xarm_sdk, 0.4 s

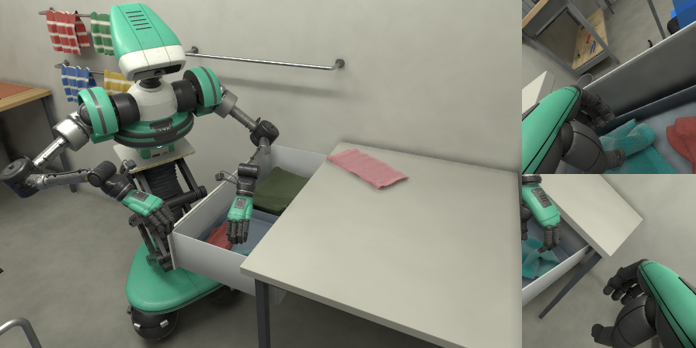R 526 -195 281, 13 11 -99, 75 64 17, 43, tips 15 18 125, 21 76 126, 4 75 125, -13 76 122, -27 78 109. L 529 49 135, 4 -7 -100, -62 78 -8, 38, tips 15 -21 125, 21 -73 126, 4 -73 126, -13 -74 122, -27 -75 110. Base. Camera 1454 -457 976, -72 48 -50, 57 82 -4
right.set_servo_cartesian([525.5, -194.8, 281.4, 170.1, -0.2, 130.4])
right.set_gripper_position(377)
right.move_thumb(15.2, 17.9, 124.5)
right.move_index(20.9, 75.5, 125.6)
right.move_middle(3.8, 75.5, 125.4)
right.move_ring(-12.8, 75.9, 121.8)
right.move_little(-27.5, 77.9, 109.3)
left.set_servo_cartesian([528.7, 48.6, 135.2, -175.3, -0.4, -141.7])
left.set_gripper_position(333)
left.move_thumb(14.8, -20.7, 124.6)
left.move_index(21.0, -73.2, 125.7)
left.move_middle(4.0, -73.3, 125.5)
left.move_ring(-12.8, -73.7, 121.6)
left.move_little(-27.2, -75.5, 109.6)
base.move(0.0, 0.0, 0.0)

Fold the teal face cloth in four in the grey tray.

right.set_servo_cartesian([525.6, -194.7, 281.4, 170.1, -0.1, 130.4])
right.set_gripper_position(379)
right.move_thumb(14.9, 17.7, 124.3)
right.move_index(20.9, 75.4, 125.7)
right.move_middle(3.8, 75.5, 125.3)
right.move_ring(-12.7, 75.6, 121.8)
right.move_little(-28.0, 77.4, 109.3)
left.set_servo_cartesian([518.0, 76.0, 165.8, -178.2, -0.1, -133.2])
left.set_gripper_position(350)
left.move_thumb(14.8, -19.7, 124.6)
left.move_index(21.0, -74.0, 125.7)
left.move_middle(4.0, -74.5, 125.6)
left.move_ring(-12.8, -74.4, 121.6)
left.move_little(-27.2, -76.7, 109.6)
base.move(0.0, -0.2, 0.0)
